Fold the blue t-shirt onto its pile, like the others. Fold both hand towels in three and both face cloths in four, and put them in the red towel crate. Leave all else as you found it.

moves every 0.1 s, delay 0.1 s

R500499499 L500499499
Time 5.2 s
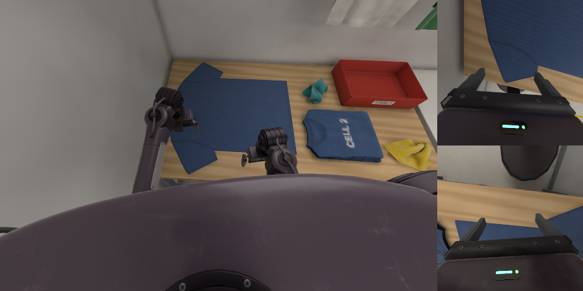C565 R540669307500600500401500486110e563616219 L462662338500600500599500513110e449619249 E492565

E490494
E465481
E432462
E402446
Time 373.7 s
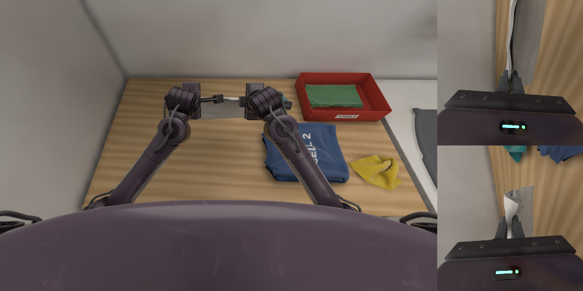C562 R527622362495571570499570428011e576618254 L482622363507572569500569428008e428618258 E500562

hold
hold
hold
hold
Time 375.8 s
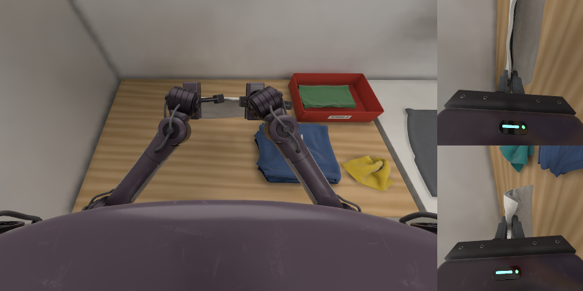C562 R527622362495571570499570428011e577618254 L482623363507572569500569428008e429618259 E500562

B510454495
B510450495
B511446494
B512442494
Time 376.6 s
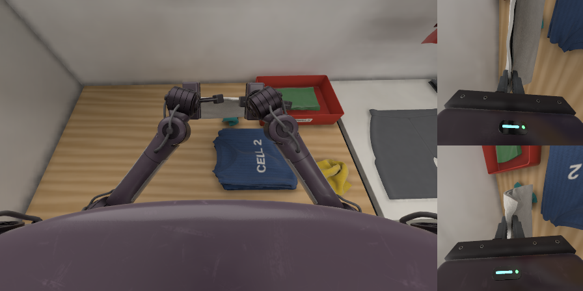C562 R527622362495571570499570428011e577618254 L482623363507572569500569428008e429618258 E500562

B513436493
B513436494
B513438494
B512440494
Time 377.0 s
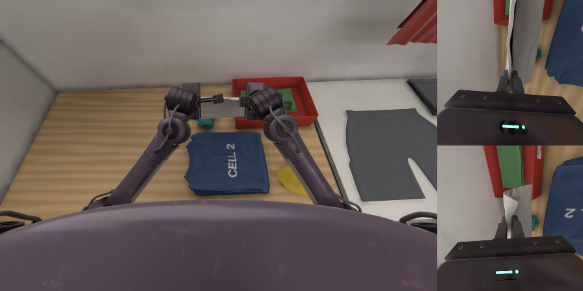C562 R527622362495571570499570428011e576618254 L482623362507572569500569428008e428618258 E500562

B512442494
B511445494
B510450494
B509455495
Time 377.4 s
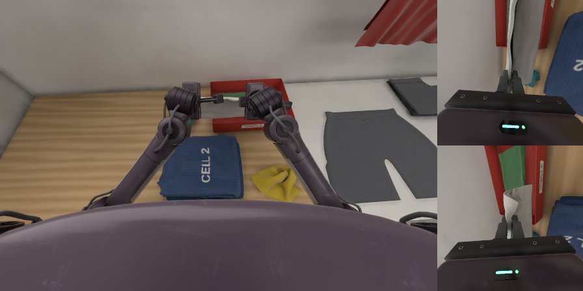C562 R527622362495571570499570428011e576618254 L481622362507572569500569428008e428618258 E500562

B509460496
B508465497
B506470497
B504476498
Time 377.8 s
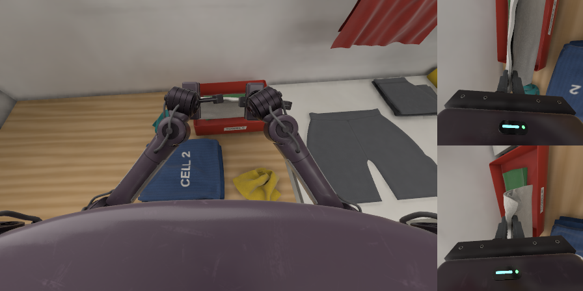C562 R526623362495571570499570428011e576618254 L481622362507572569500569428008e428618258 E500562

B503483498
B502490499
hold
hold
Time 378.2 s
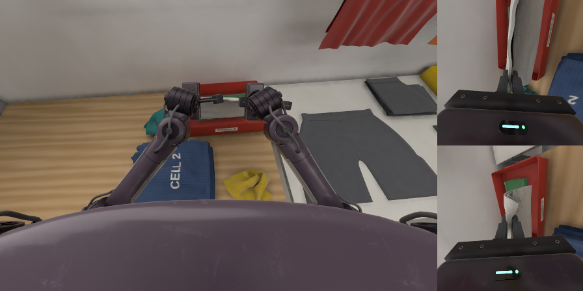C562 R526623362495571570499570428011e575617254 L481622362506572569500569428008e427618258 E500562

hold
hold
hold
hold
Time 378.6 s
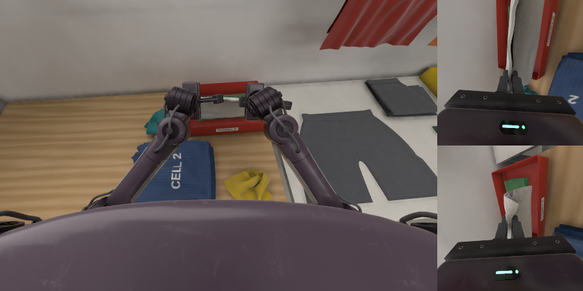C562 R527622362495571570499570428011e577618254 L482622363507572569500569428008e429618258 E500562

R501499499 L501499499500500500500
E500495
E500477
E500454
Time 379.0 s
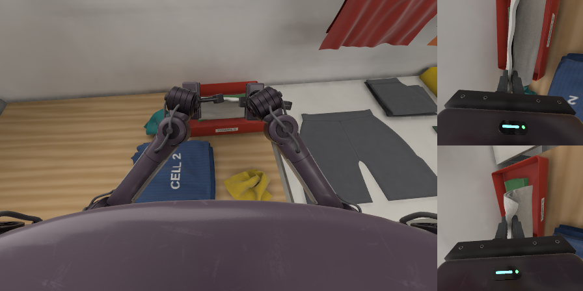C562 R527623362495572570499570428011e576618254 L482623362507572569500569428008e429618258 E500562

E500443
E500454
hold
hold
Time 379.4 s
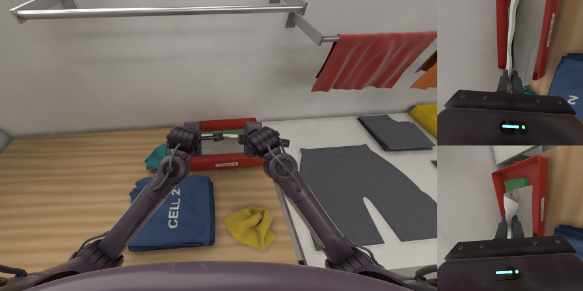C550 R527626358495572570499570428011e577621251 L482626359507572569500569428008e429622255 E500550

hold
hold
hold
hold
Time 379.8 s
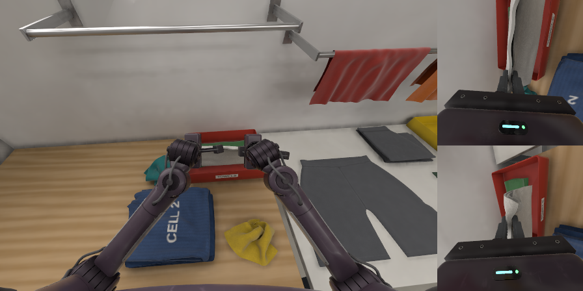C548 R527627358495572570499570428011e577622250 L482627359507572569500569428008e429622254 E500548

hold
R500499503 L500499502
R501499508500499500500 L501499506501499501500
R503498516501498500500 L503498514501498501500
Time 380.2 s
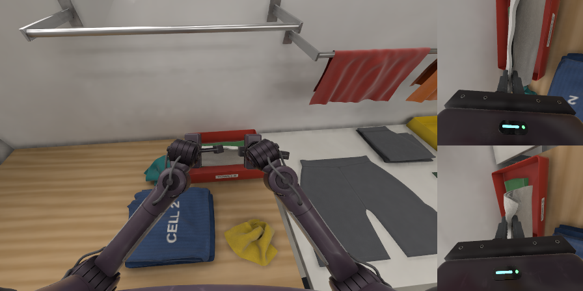C548 R527627359496572570499570428011e576622251 L482627359507572569500569428008e429623255 E500548

R504498524502498500500 L504497521502497501500
R506498531502497499500 L506497526502497501500
R506497535502497499500 L506497529502496501500
R505496536502497500500 L505497530502496501500
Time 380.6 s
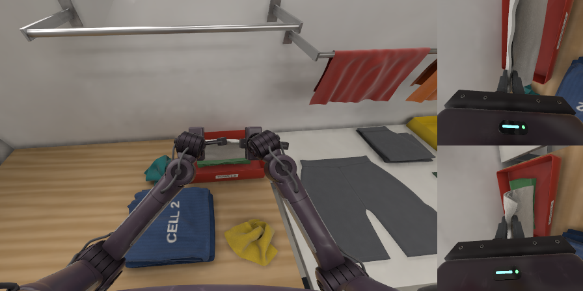C548 R529627369493571570502571429011e569623255 L484626368503571571502570429008e431620263 E500548

R504496536502497500500 L504496531503497501500
R502495535503498500500 L502495532503498501500
R501495535503499500500 L501495532503498500500
R501495535503499499500 L500495532503498500500
